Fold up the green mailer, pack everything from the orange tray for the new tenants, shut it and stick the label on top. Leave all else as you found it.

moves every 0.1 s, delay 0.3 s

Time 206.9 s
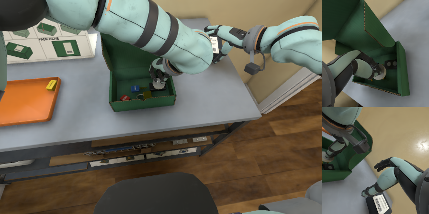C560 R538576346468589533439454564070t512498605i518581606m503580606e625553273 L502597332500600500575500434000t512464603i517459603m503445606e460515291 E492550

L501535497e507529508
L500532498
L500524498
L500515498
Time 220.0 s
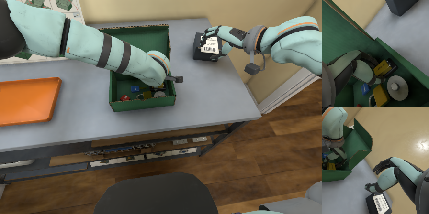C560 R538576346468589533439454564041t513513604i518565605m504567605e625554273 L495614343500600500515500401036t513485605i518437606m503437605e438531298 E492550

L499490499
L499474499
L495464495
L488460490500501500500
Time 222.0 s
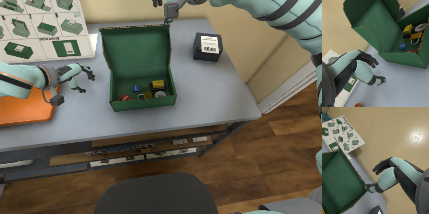C560 R498549348482592535457461581041t513512604i518566605m504566605e590545309 L437600331512597520458524412039t513486605i518435606m503436605e377524257 E492550

R457507497 L518513532
R481504497500500501500 L511505514
hold
hold
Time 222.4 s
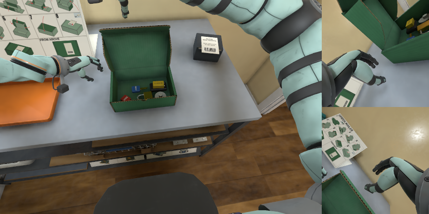C560 R473549352486592535462462584042t513512604i518566605m504566605e562540315 L439609350518595524443530424039t513486605i518435606m503436605e383532269 E492550

hold
hold
hold
R502499500 L503499501
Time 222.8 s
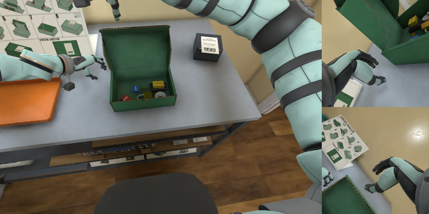C560 R470549352485592535463462584042t513512604i518566605m504566605e557541316 L440609352518595525444531423039t513486605i518435606m503436605e385535272 E492550

hold
hold
R502498499
L501498499
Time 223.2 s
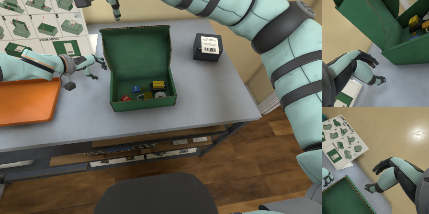C560 R470549352485592535463462585042t513512604i518566605m504566605e557541315 L441610352518595525444531423039t513486605i518435606m503436605e385535272 E492550

R501499499
R501503499 Lt500501500i500499500m500499500
R502507500
R502509500
R502510500
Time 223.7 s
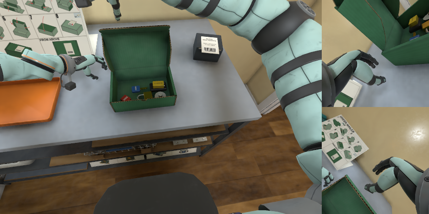C560 R470550352485592535463462585042t513512604i518566605m504566605e557541316 L441610352518595525444531423039t513486605i518435606m503436605e385535273 E492550

R502510499
R502511497
R503509492
R503506486
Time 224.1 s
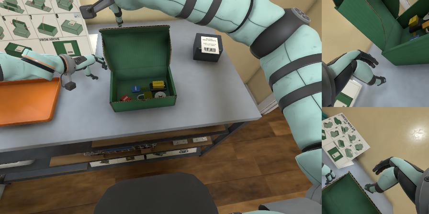C560 R470554352485592535463462584042t513512604i518566605m504566605e558544316 L441610352518595525444531423040t513487605i518434606m503435605e385535273 E492550

R503505484
R504505483t500499500
R504506483t500498500
R503506484
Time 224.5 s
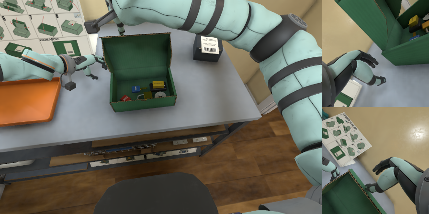C560 R471559348485592535463461584041t513513604i518566605m504566605e559546316 L441610352518595525444531423040t513487605i518434606m503435605e385535273 E492550

R503506485
R503507485t499497500
R503508484t499496500
R503508484
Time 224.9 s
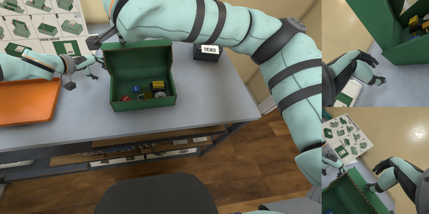C560 R472562342485592535463461584040t513514604i518566605m504566605e560548316 L441610352518595525444531423040t513487605i518434606m503435605e385535273 E492550

R503508485t500496501
R503509486t500496501
R503510487t500496501
R503510487
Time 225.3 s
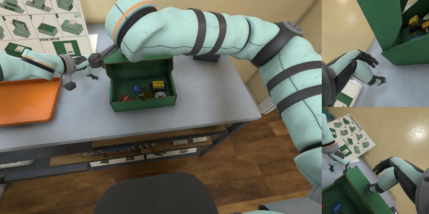C560 R473566335484592535463461584041t512513604i518566605m504566605e560550316 L441610353518595525444531423040t513487605i518434606m503435605e385535273 E492550

R503511487
R503512488 L502498499
R503512489 L513501500
R503512490 L526504502
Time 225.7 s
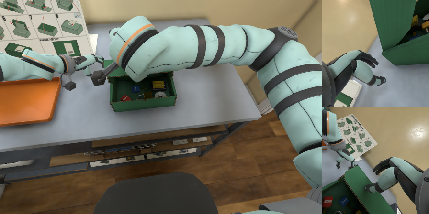C560 R474571330485592535463461584043t513511605i518566605m504566605e560552316 L441610353518595525444531423040t513487605i518434606m503435605e385535273 E492550

R502508493t500499499 L528504501
L525503498
Rt499500499 L519502495
L514501493
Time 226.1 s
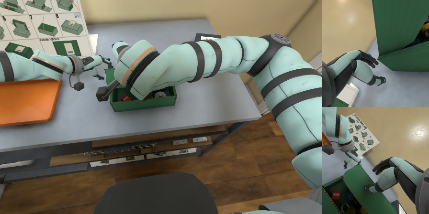C560 R475576326485592535463462585043t513510605i518566605m504566605e560556315 L448611353518595525444531423040t513487605i518434606m503435605e387537276 E492550

L508499495
L503499497
hold
hold
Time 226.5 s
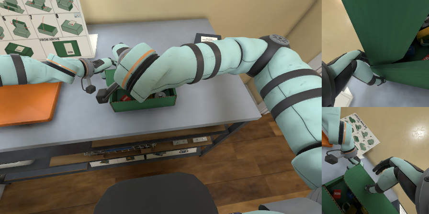C560 R475577325485592535463462585043t513511604i518566605m504566605e560556315 L455612352518595525444531423040t513487605i518434606m503435605e389540278 E492550

Rt500500501
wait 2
L501499498t501499500
Lt501499499
hold
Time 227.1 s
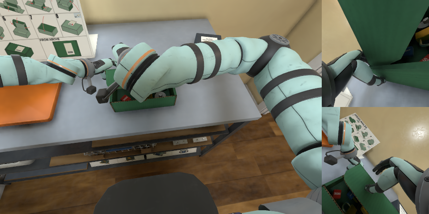C560 R475576325485592535463462585042t512511605i518566605m504566605e560556315 L455612351518595525444531423040t512487605i518434606m503435605e389541278 E492550

hold
R502504495504500501500
R503509491507500502500t500501499
R503511491508500503500
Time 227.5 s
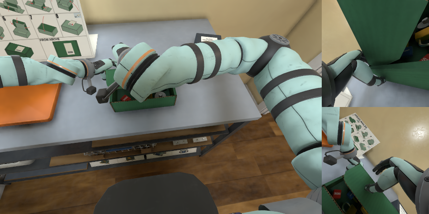C560 R475576325485592535463462585042t512512605i518566605m504566605e560556315 L455613351518595525444531423040t513487604i518434606m503435605e389541278 E492550

R502512491508500504500e500512499
R502512492509500504500
R502513494510500503500t501499500
R502513497509500503500 Lt500500501
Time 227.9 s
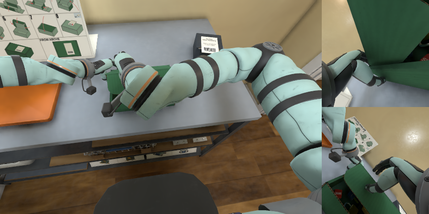C560 R475580323482588544464453580041t512513604i518566605m504566605e560560315 L455612351518595525444531423040t513487604i518434606m503435605e389541278 E492550

R501513500507500503500
R500512503504500502500t500500501
R500511507t500501501 Li499500499
R500508510499500500500e504491501
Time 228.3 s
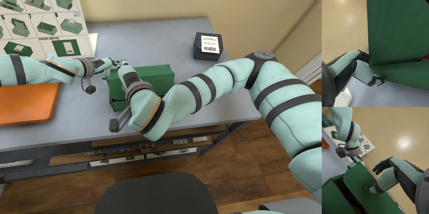C560 R476585321478581555467441573043t513511604i518566605m504566605e560566314 L455612351518595525444531423040t513487604i518434606m503435605e389540278 E492550

R499504512497500500500t500504500
R499502508497500500500t500506500 Li500502500
Rt501507500 Li501502500
R501499501t501508500 Lt501499500
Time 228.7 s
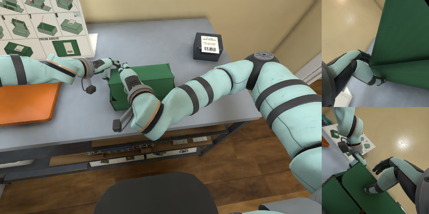C560 R475590324477580555467440573046t512508605i518566605m504566605e561566313 L455612351518595525444531423041t512487605i517433605m503435605e389541278 E492550

Rt501508500 Li502503501
Rt500508499 Li502503500
Rt500508499 Li502504500
Lt501499499
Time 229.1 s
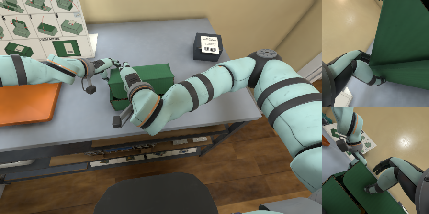C560 R475590325477582553467442575045t513509605i518566605m504566605e562564314 L455612351518595525444531423041t512487605i517433605m503435605e389541278 E492550

Rt501507500 Li501504500
Rt501506500
Li501505500
hold
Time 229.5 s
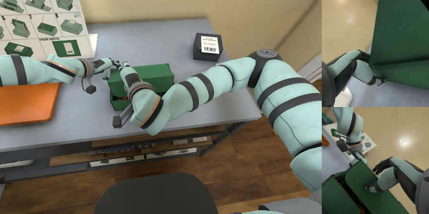C560 R475590325477582553467442575041t512513604i518566605m504566605e562564314 L455612351518595525444531423041t513487605i518433605m503435605e389541278 E492550

Rt501504500 Lt501500500
hold
R500501501502500501500 Li501505500
R500505501504500501500t502503500
R500508500507500501500
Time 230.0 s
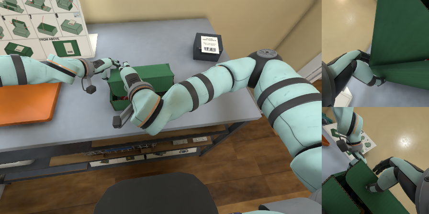C560 R475590325477582553467442575040t512514604i518566605m504566605e562564314 L455612351518595525444531423041t513487604i518434605m503435605e389541278 E492550

R501510498510500502500 Lt500499501
R501511496511500502500t501502500
R501512495511501502500e496511498
R502511496508500502500e497508498 Li501505499
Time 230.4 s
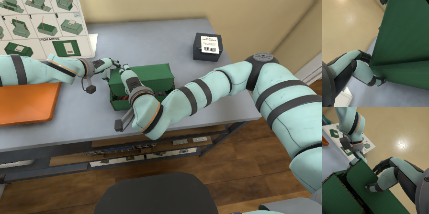C560 R475593325476577559467437570041t513513604i518566605m504566605e561567313 L455612351518595525444531423041t513487604i518434605m503435605e389541278 E492550

R502508497502500500500t499501500e501505499
R502505498495500499500e502500500
R503502498489500498500t499500500e504494502
R504501498485500496500t498500500
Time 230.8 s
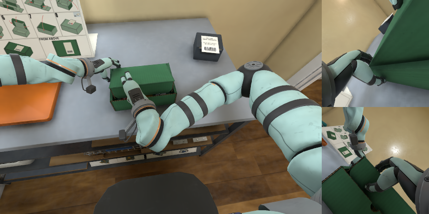C560 R475598323474569568469428562040t514514604i518567605m504566605e560572312 L455612351518595525444531423040t513487605i518435605m503435605e389540278 E492550

R504500499484500496500 Lt500498499
R503500499487499497500 Li500503500
R502500499493500498500
Rt498499500
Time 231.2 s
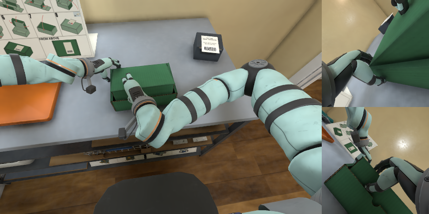C560 R476599322478581555466441573042t514514604i518568605m504567605e562571312 L455612351518595525444531423040t513487605i518436605m503435605e389540278 E492550

Rt500499500i499498500 Li500501501
hold
R502500499497500499500t501499500e501493501 Li499501500
R503500497491499496500i500498501
R503500496487499494500m500498500 Li499501500
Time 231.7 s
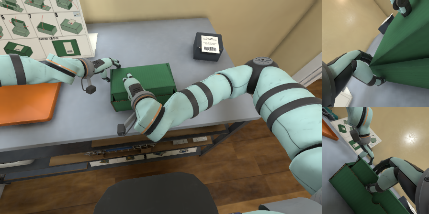C560 R477599322480586547464449578042t512513605i518567605m504567605e563569312 L455612351518595525444531423039t513487604i518436605m503435605e389540277 E492550

R502500496486499494500t500499500i500497500
R502501496486499494500i500497500 Li500499500
R501502497486499493500 Lt501500501
R500504499486500494500e497489503
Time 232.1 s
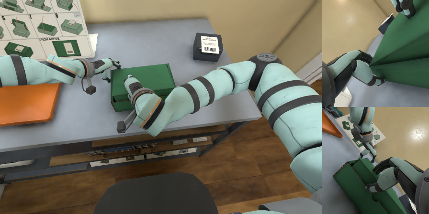C560 R477600321484592536461460583042t513513604i517567606m504567605e563566313 L455612351518595525444531423039t513487604i517436605m503435605e389541278 E492550

R500506499488500495500 Li501499500
R501506499491500496500i500499499m500501500
R501506499494500497500
R501505499
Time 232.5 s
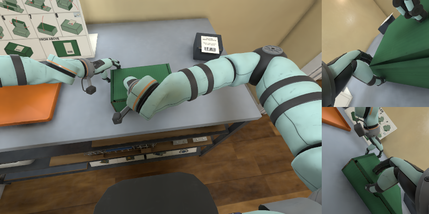C560 R478602319493599516458483589041t513512604i517566606m504566605e562562314 L455612351518595525444531423040t513487605i517436605m503435605e389541278 E492550

hold
hold
R501505499 Lt500499499
Ri501499500m500501501
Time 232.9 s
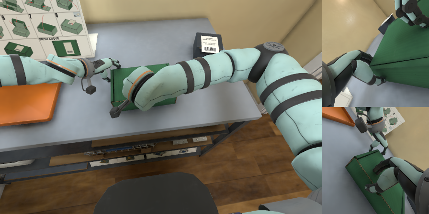C560 R478604319497600507457492590042t513512604i517566605m504566605e562561315 L455612351518595525444531423040t513487605i518435605m503435605e388541278 E492550

hold
Ri501499501
R502499499m500501502 Li499499500
R504486499498500499500
R513476502 L496496500
R529474504i499500500m500500499 L487491502
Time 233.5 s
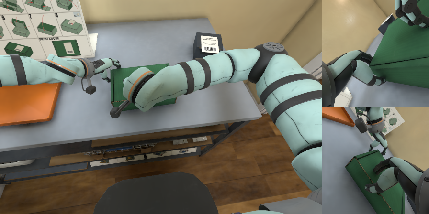C560 R478604320497600508457492590042t513512604i518566605m504566604e562561315 L455612351518595525444531423040t513487604i518435605m503435605e388541278 E492550

R541480508502501500500i499501500m500499499 L480485501500503501500i501500500
R545487514507504501500 L476476497499507502500t500500501
R544494520511507501500 L473467494497510504500
R540499523513508502500 L472462491496513505500t500501500
